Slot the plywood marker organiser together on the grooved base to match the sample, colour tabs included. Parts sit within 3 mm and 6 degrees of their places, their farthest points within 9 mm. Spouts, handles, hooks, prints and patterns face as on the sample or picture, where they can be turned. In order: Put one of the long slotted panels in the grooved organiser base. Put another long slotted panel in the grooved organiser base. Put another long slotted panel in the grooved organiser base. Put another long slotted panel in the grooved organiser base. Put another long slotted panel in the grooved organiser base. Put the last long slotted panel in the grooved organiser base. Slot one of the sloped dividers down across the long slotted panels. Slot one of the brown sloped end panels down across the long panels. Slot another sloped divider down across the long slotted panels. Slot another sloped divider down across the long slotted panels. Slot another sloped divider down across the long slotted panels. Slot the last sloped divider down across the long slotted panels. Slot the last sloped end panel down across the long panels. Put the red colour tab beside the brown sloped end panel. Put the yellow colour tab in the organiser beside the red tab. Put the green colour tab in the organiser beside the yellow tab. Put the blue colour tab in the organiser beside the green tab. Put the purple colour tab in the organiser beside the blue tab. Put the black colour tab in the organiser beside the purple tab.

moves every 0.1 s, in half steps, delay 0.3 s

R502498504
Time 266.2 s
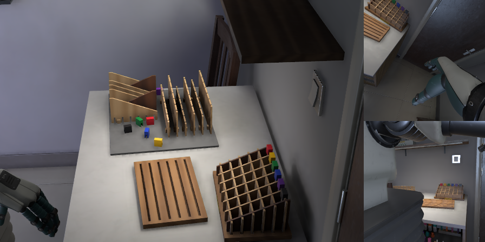C532 R419701469500600500600500492096t515488623i521606624m504606625r487607622l472604602e316661452

hold
Ri501500500r500489501l500498501
R502496502i502500500m501500500r500458494l502476507
Rm502500500r502436467l506446496
Rm502500500r503448447l507438468
Ri501500500r502475456l504461454
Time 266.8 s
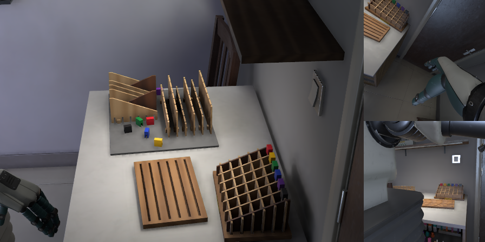C532 R419701469500600500600500492096t515488623i522605624m504606625r487591622l472598605e316662452

Rl502488462
Rl500500484
Rr500501495l501500495
R502492504e498492502
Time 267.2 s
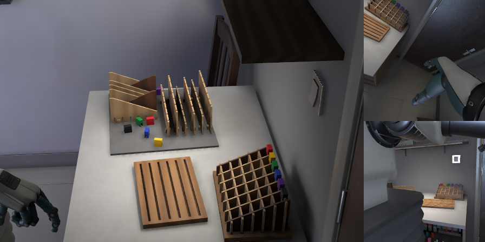C532 R419700469500600500600500492096t515488623i524605624m506606625r490539571l478538565e316662452

R502476504e500488502
R500462504l500501499e500482504
R500458504e502486508
R502464502e502490510
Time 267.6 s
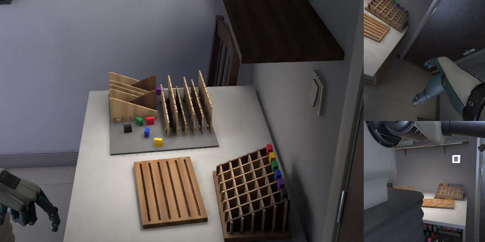C532 R419699469500600500600500492096t515488623i524605624m506606625r490540567l479538560e316661452

R502482502e500496506
hold
hold
hold
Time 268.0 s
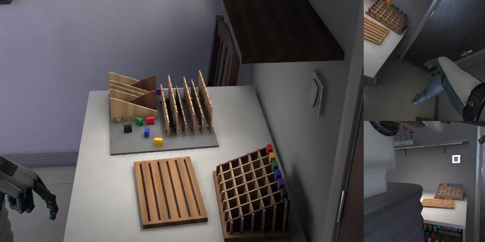C532 R419691469500600500600500492096t515488623i524605624m506606625r490540566l479539560e317658454

hold
hold
R504494502
R508494494500504498500
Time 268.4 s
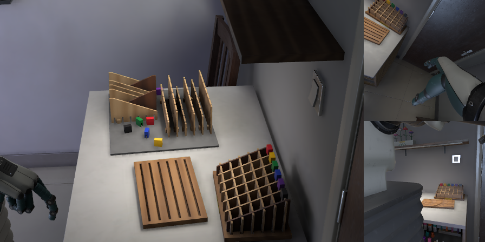C532 R419692469500600500600500492096t515488623i524605624m506606625r490540566l479539560e317659454

R517494479500510494500
R526492463500516490500
R534492449499522486500
R537494436499526484500
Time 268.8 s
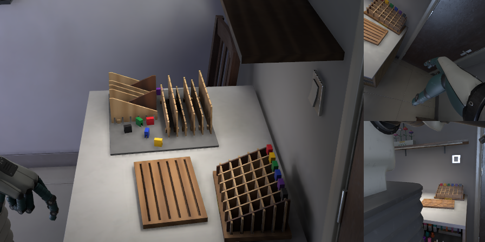C532 R420691467502600500599498489096t515488623i524605624m506606625r490540566l479539560e317661454

R539498426499530484500
R539504420501534484500
R537514422501538486500
R537524426501540488500
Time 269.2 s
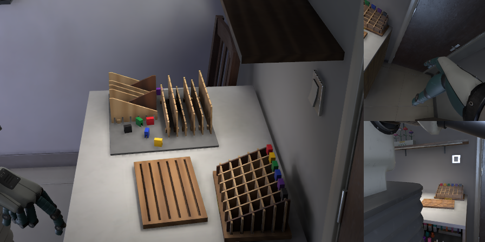C532 R428691453513599499595488471096t515488623i524605624m506606625r490540566l479539560e321670458

R535536436502540492500
R536546452504538496500
R537554470504536500500
R540558490504532504500
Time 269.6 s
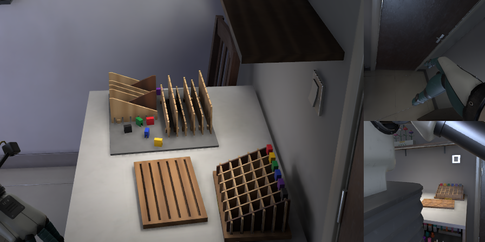C532 R436696437520598497582481446096t515488623i524605624m506606625r490540566l479539560e332682468

R542558510504526506500
R545554528502522508500
R546550542502518510500
R544542554503512512500
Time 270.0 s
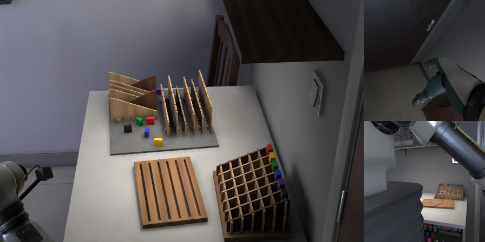C532 R444709433517598497568486428096t515488623i524605624m506606625r490540566l479539560e348691482

R540532558501508512500
R538522558498506510500
R532514553498504508500
R524508545498500506500
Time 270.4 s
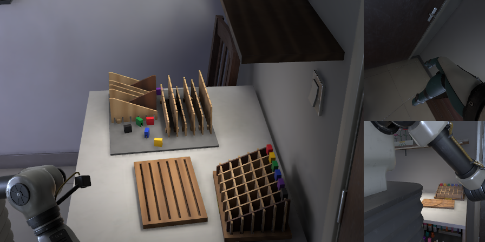C532 R454719443509600497561493421096t515488623i524605624m506606625r490540566l479539560e363692496

R515504533498500506500
R509500520
R502498508
hold
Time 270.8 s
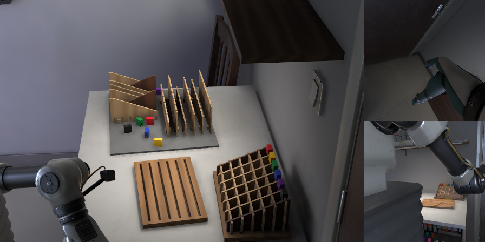C532 R459722452503600496560495420096t515488623i524605624m506606625r490540566l479539560e370690505

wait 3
R496494504
R496492506
R496492504
hold
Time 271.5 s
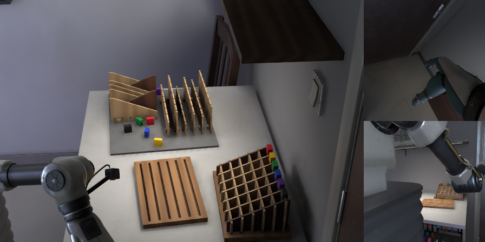C532 R460722453503600496560495420096t515488623i524605624m506606625r490540566l479539560e370690505

hold
Rt500501500i500499500m500499500
Rt500512501i500485501m500488500
Ri500485501
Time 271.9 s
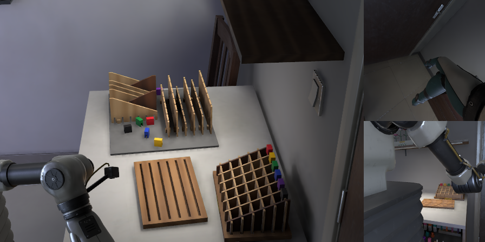C532 R460721453503600496560495420096t515488623i524605624m506606625r490540566l479539560e370690505

R498496502502498500500t500514501i500487500m500488500
Rt500511500i500489500m500488500
Rt500512500i500488500m500488500
Rt500513500i500488500m500488500
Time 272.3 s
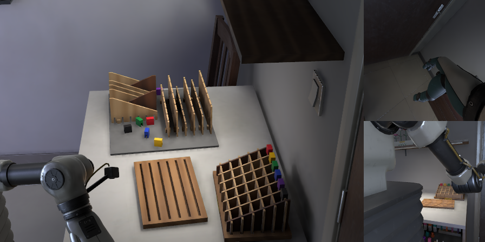C532 R460721453503600497561496421077t515500624i524590625m506594625r490540566l479539560e370690505

Rt500512500i500488500m500488500
Rt500510500i500488500m500488500
Rt500509500i500488500m500488500
Rt500509500i500495500m500488500 B501503508
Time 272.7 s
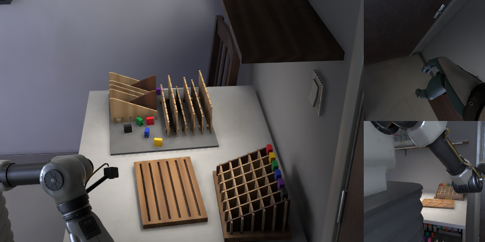C532 R460721453503600497561496421048t515515625i524576625m506580625r490540566l479539560e370690505

Rt500510500i500494500m500495500 B503509523
Rt500506500m500494500 B506516541
Rt500504500 B508521555
Rt500502499m500498499 B509524563
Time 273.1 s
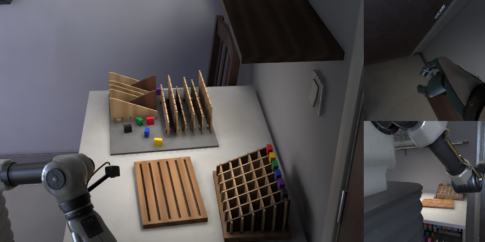C532 R463721458503600498563496423025t515526625i524566626m506566626r490540566l479539560e373690508

Rt500508498i499496499m500496498r500500498l500500499 B509526567
Rt500501500i500499500m500499500r500500499l501500500 B509525564
Rt500504499i500497499m500497499r500500499l500500499 B508522557
Rt501507498i500497499m500496499r500500497l501500497 B505516542
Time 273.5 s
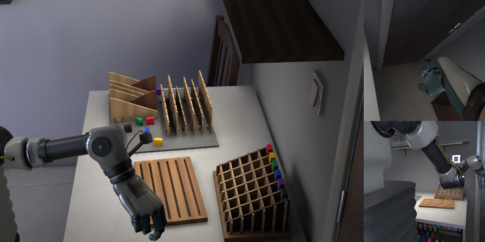C532 R487721497503600498576496435016t515531624i523562625m506562625r490540566l479539559e388690529

Rt500499500i500502500m500501500r500500501l500500501 B503510526
Rt500496501m500503501 B502504512
Rr500500502l500500502 B504504514
B508508529
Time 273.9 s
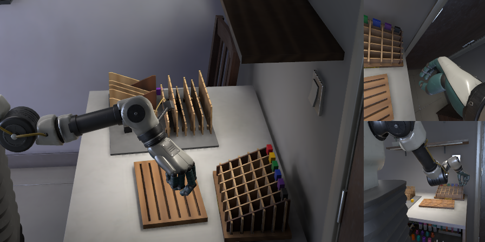C532 R499721527503600498584496445007t516537622i523559624m506559624r490540564l479539558e397690545

B512515547
B515519558
B517522565
B517522567
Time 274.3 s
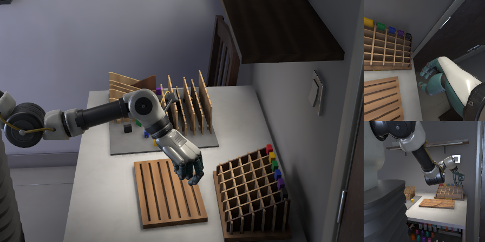C532 R505721543504600499588496452016t515531624i523562625m506562625r490540566l479539560e403690556

B516520561
B513516550
B509511535
B504505517
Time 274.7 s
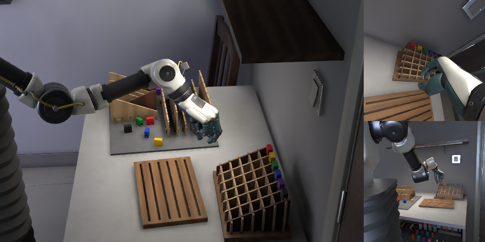C532 R517721592504600499595496470016t515531624i523562625m506562625r490540566l479539560e413690582

B503503511
B507504521
B513508539
B519511554
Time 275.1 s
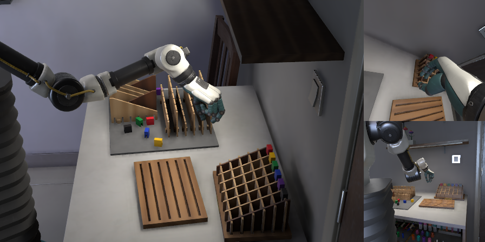C532 R518721608504600499597496476016t515531624i523562625m506562625r490540566l479539560e416690592

B523514563
B524515567
B522515565
B519513557
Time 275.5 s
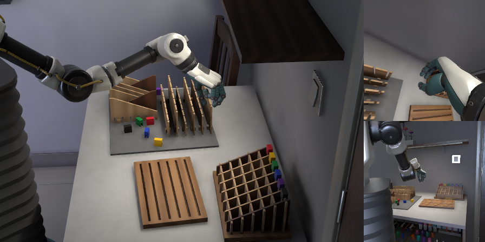C532 R520721643504600500599496491016t515531624i523562625m506562625r490540566l479539560e422690614

B514509543
B509505526
hold
hold
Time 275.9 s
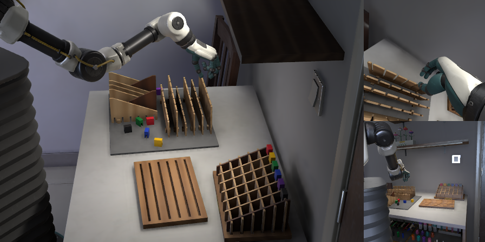C532 R517721685504600500600496508016t515531624i523562625m506562625r490540566l479539560e424690638

hold
hold
hold
R504512492
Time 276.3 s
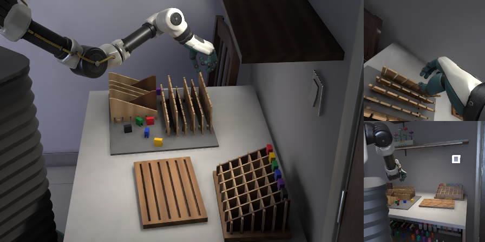C532 R516721688504600501599496509016t515531624i523562625m506562625r490540566l479539560e425690640

R509526478500500498500
R509536476
R505534484500502498500
R500520492
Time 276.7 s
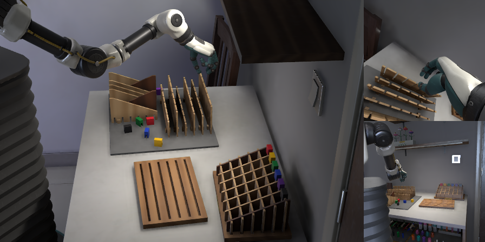C532 R517724686504600501599496509016t515531624i523562625m506562625r490540566l479539560e425690639

hold
hold
hold
R498496500
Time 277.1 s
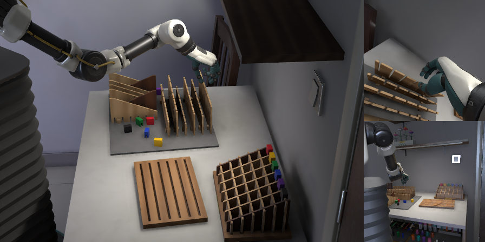C532 R518730684505600500600495508016t515531624i523562625m506562625r490540566l479539560e424692637

hold
hold
hold
R496514502498498500500
R496532502
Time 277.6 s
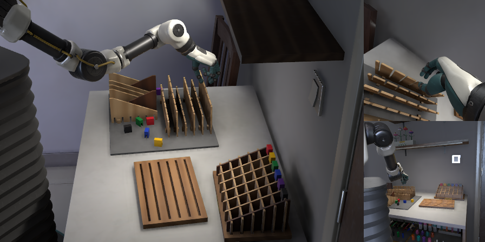C532 R518730684505600500600495508016t515531624i523562625m506562625r490540566l479539560e425691638

R496536502
R498526500
R498514500
hold
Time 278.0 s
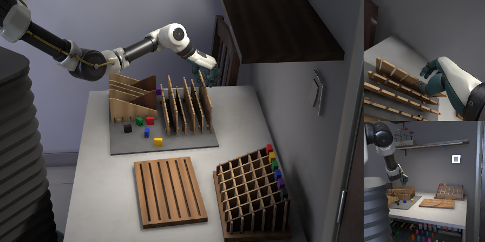C532 R518735685505600500599495509016t515531624i523562625m506562625r490540566l479539560e424692638

hold
hold
Rt500504500i500496500m500496500
R496498500
Ri500496500m500496500
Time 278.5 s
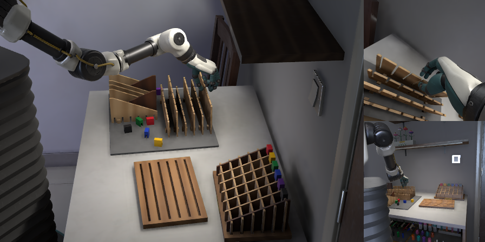C532 R518738685505600500599495509016t515531624i523562625m506562625r490540566l479539560e424692639

R498498498t500503500i500496500m500496500
R498498498t499503500i500496500m500496500
Rt499503500i500495500m500496500
R496498500t500503500i500495500m500496500
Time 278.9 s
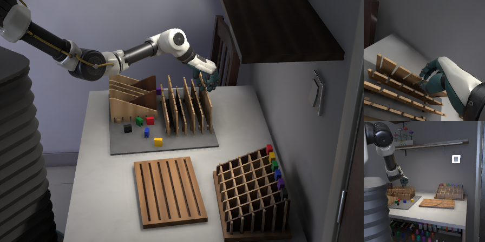C532 R518738685505600500599495509008t516535624i523558625m506558625r490540566l479539560e424692639

R496500500t500499500m501500500
Rt501506498i499498499m500498499r500500499l500500499
R498494498t501513495i499496497m500496497r500500497l500500497
R498482498t502518494i498494497m499493497l501500497
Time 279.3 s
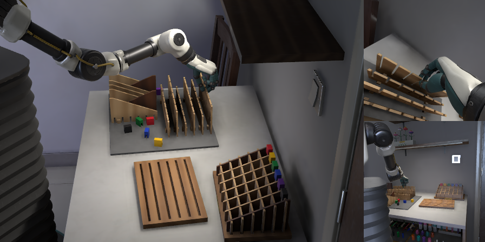C532 R518738685505600500599495509003t515536625i524553626m506554625r490540566l479539560e424692639

R498470498t502516494m499493496r500500497
R496452500i498493497r500500497l501501498
R496438496500498500500t501514495m500492496l501501498
R498418490500494498500i499492497r500500497l500500498
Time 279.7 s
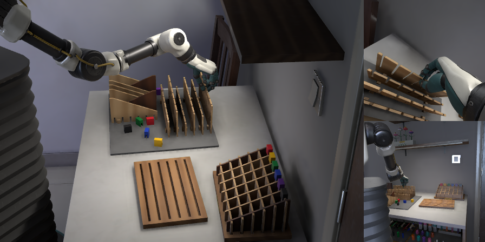C532 R518736685505600500599495509000t515539624i523554625m506554625r490540563l479539557e424692638

R497408480502488498500r500500497l500500498
R497412466502480498500
R496424454504474496500i498493497r500501497l500501498
R498438446504470494500
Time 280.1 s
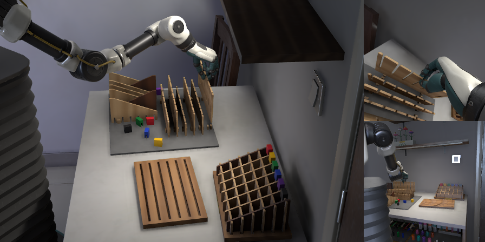C532 R518721683506600500599494514000t515539624i524553625m507554625r490540560l479540554e426691635

R498450442506468494500
R498456442506466496500r500501499l500501499
R496460446506468496500
R496464454504474498500
